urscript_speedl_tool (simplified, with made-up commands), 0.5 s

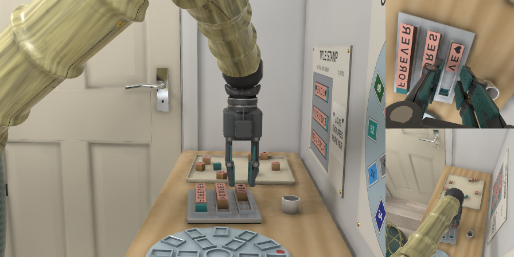R 105 279 920, 0 100 0, 100 0 -4, 30. Camera 1150, 0 18 98, 100 1 0

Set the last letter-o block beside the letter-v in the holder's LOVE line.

speedl(in_tool([0.209, -0.064, -0.010, 0.00, 0.00, 0.88]), a=5)
rq_move(186)
